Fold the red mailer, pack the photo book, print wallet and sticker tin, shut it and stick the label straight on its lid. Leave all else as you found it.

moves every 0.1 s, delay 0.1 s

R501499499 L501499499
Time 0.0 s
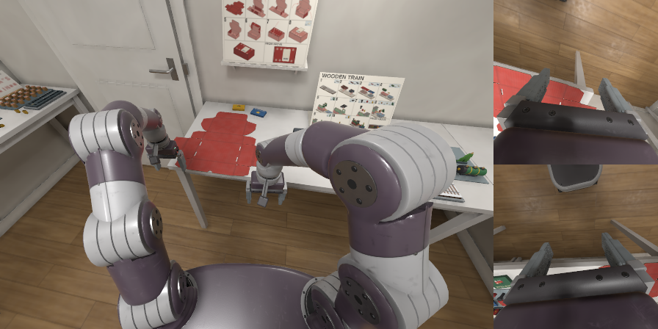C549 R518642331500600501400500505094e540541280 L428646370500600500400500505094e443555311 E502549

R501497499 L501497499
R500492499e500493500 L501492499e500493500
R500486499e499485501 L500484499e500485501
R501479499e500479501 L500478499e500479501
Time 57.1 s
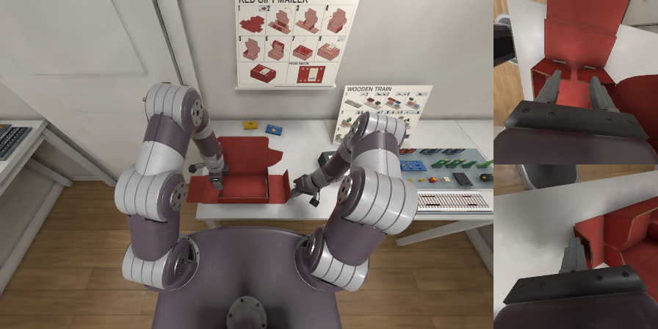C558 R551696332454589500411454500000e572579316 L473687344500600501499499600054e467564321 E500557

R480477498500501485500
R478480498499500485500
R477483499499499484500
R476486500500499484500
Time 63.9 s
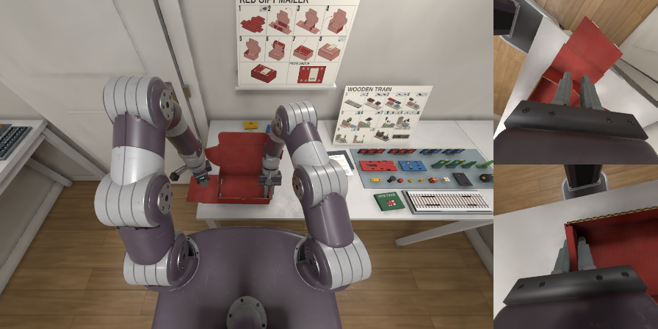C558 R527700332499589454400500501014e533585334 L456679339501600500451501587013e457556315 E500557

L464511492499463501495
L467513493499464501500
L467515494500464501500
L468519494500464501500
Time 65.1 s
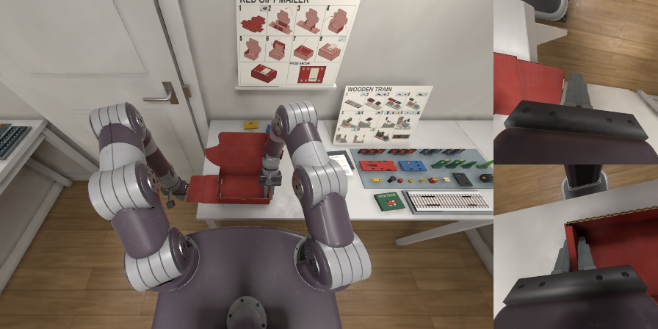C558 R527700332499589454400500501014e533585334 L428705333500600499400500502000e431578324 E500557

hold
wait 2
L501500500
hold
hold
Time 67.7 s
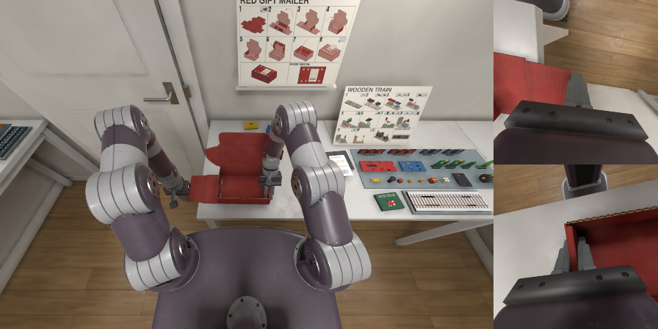C558 R528701332499589454400500501014e534585335 L432704333500600499400500502000e435578322 E500557

L513474500
L518476499499500495500
L521480500499500489500
L524484500499500485500
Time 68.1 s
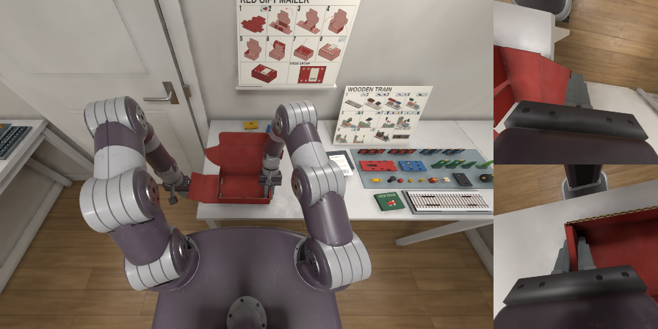C558 R528701332499589454400500501014e534585335 L435694333502600500400502501000e439568318 E500557

L528487500500500483500
L528493500500500482500
L524503500500500482500
L517512501500500483500
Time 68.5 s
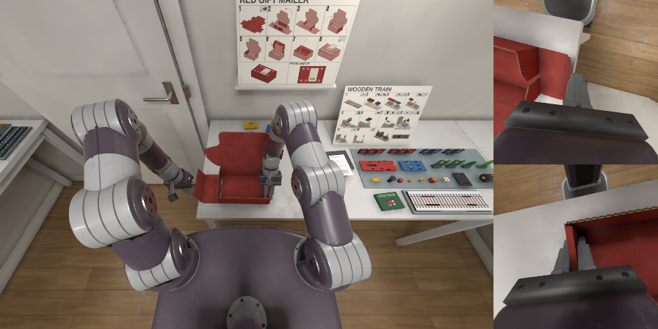C558 R527701332499589454400500501014e533585335 L445688333524597499403524501000e438566311 E500557

L510518501500500484500
L505517500500500488500
L503516500500500493500
L502512500500500497500e494513507
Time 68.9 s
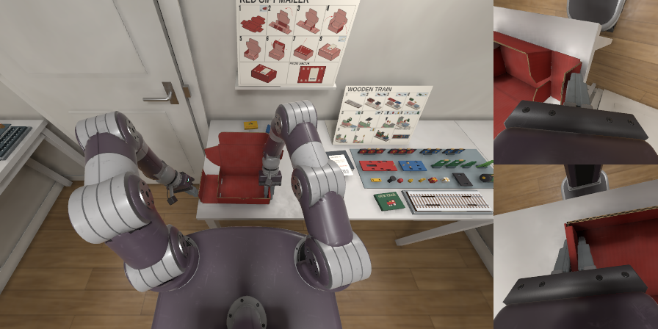C558 R527700332499589454400500501014e533585334 L449694332545589499411545501000e432576313 E500557

Le497506505
L502502500
R501508496
hold
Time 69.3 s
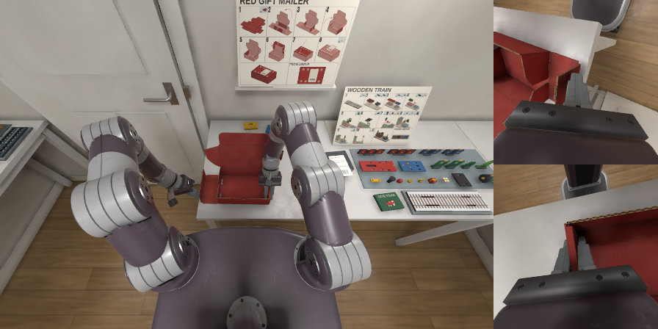C558 R527701332499589454400500501014e533586335 L449697333547588499412547501000e430580315 E500557

hold
L507491502500500507500
L513481504500500513500
L517477503500500516500
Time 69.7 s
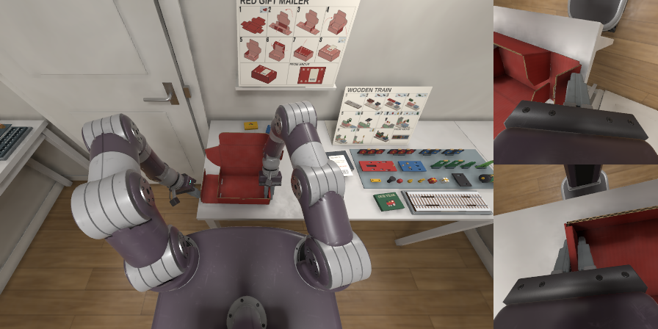C558 R528701332499589454400500502014e534586335 L451695333542591499409542501000e432578315 E500557

L520480502500500516500
L522483502500500515500
L523486502500500515500
L524489502500500515500
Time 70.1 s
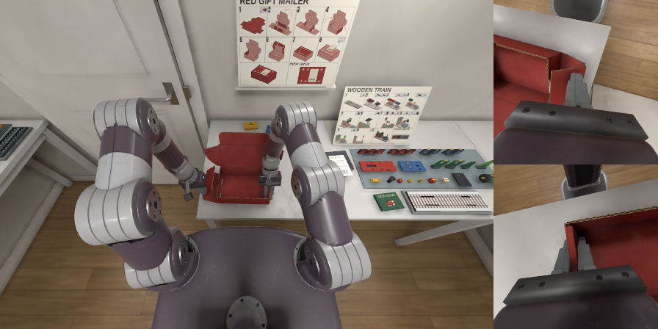C558 R527701332499589454400500502014e533586335 L459687333520598499402520501000e447566313 E500557

L524492502500500514500
L518496502501500509500
R502508496
hold
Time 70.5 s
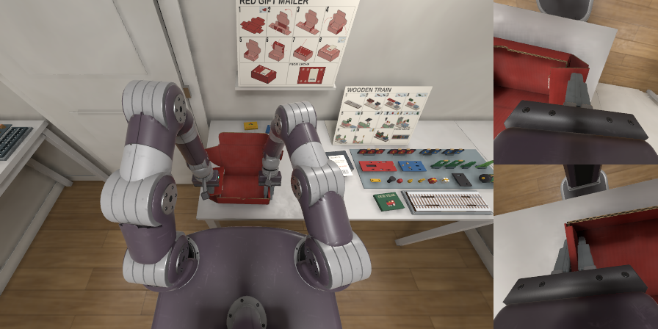C558 R527701332499589454400500502014e533586335 L466685333504600499400504501000e461560317 E500557

hold
hold
L505500503500501499530
L509500504500501498540
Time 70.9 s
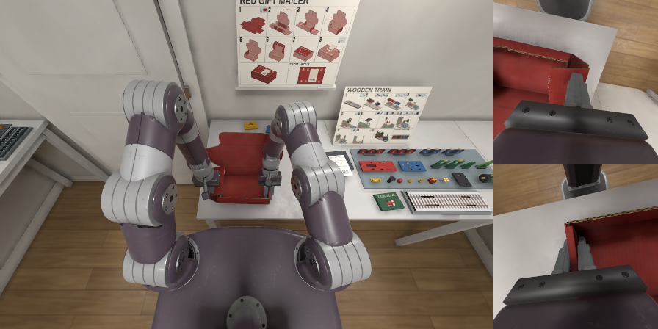C558 R527701332499589454400500502014e533586335 L467685333504600499400504501000e462559318 E500557

L510502503500501496539
L510505502500500494500
L513509501500500492500
L515512502500500492500
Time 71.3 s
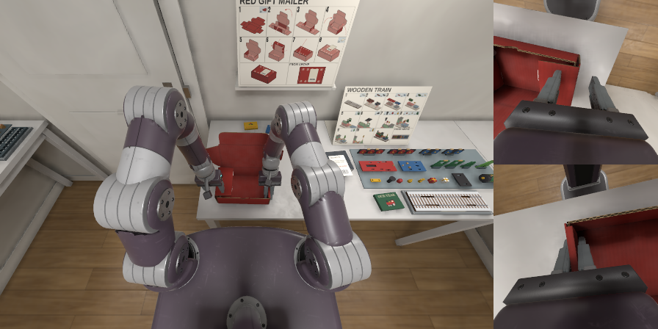C558 R527701332499589454400500502014e533586335 L471686334511599499401511502054e462561316 E500557

L514514501500500493500
L511515500499500495493
L504512500496500499500
L497509500492501503480
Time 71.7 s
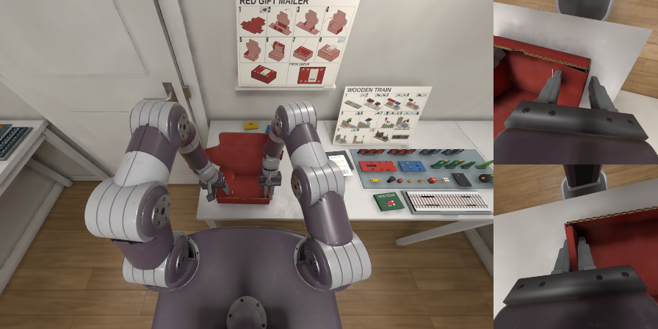C558 R527701332499589454400500502014e533586335 L476692334520598498402520502047e461568315 E500557

L493508500488501507500
L494509499485502510490
L495510498483502512491
L495512498482502512500
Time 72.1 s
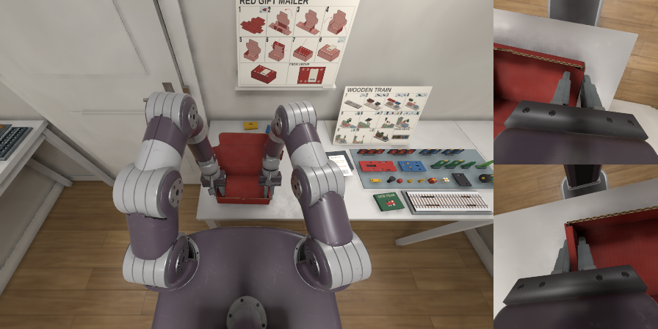C558 R527701332499589455400500502014e533586335 L473694333509597480401510502023e464571325 E500557

L495512498483501509500
L495511498484501505492
L496509498486500502500
L495506498489500501492
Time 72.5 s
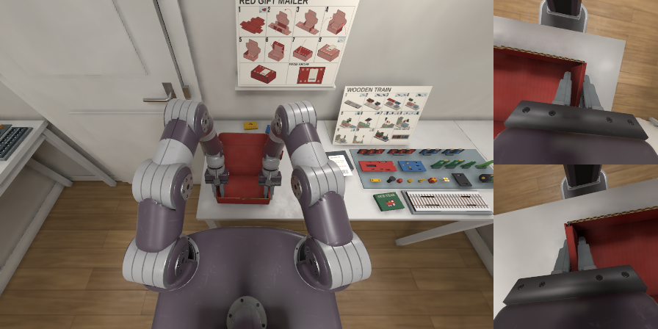C558 R527701332499589455400500502014e533585335 L472698333500590456400501503017e467581332 E500557

hold
hold
hold
L497504499499500501500
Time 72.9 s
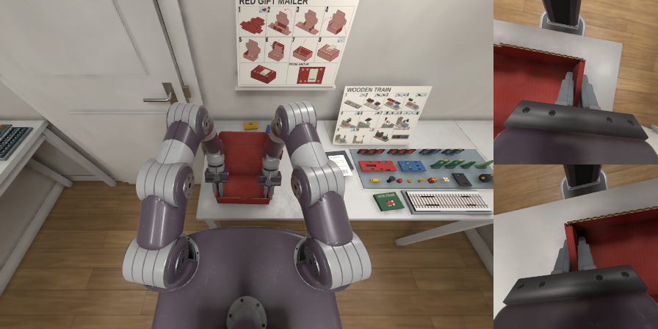C558 R527701332499589455400500502014e533586335 L471698333500587450400501502014e466585334 E500557

hold
hold
hold
L498503499
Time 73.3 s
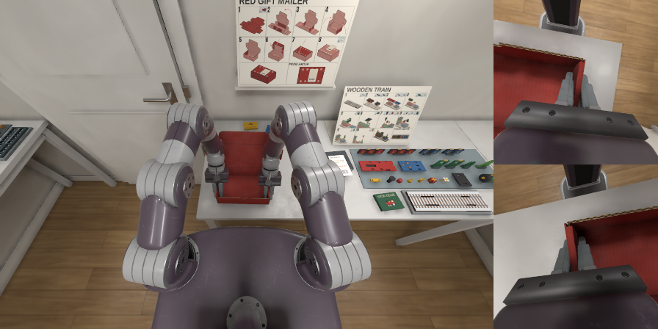C558 R527701332499589455400500502014e533586335 L471698333499587450400501503014e467586334 E500557

L499504499
L499505499
L499507499
L499509499
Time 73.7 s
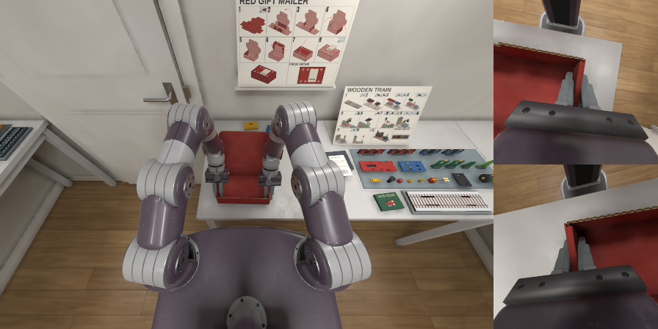C558 R527701332499589455400500502014e533586335 L472699333499587450400501503014e467586334 E500557

L499511499
L499511499
L499512498
R501509495 L499512498
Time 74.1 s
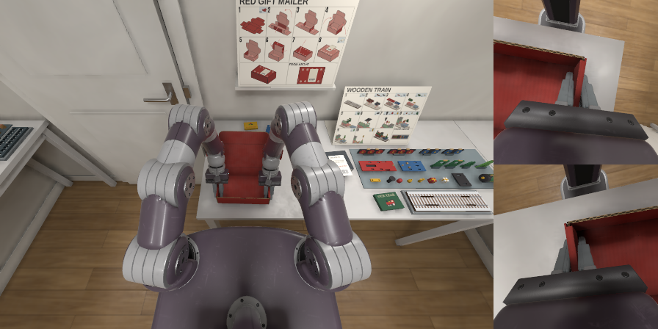C558 R527702333499589455400500502014e533586335 L472701334499588452400500503014e467587335 E500557

L500511497
L500510497
hold
hold
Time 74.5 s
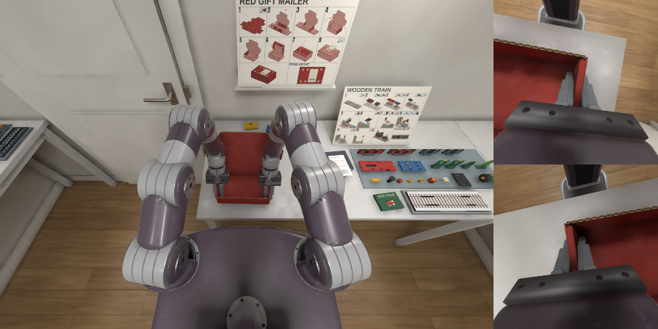C558 R527702333499589455400500502014e533586335 L472702334499589454400500503014e467587335 E500557

R501510495494500500508 L500509497495499500508
R501510495494500500522 L500510496495499500522
hold
R502510495
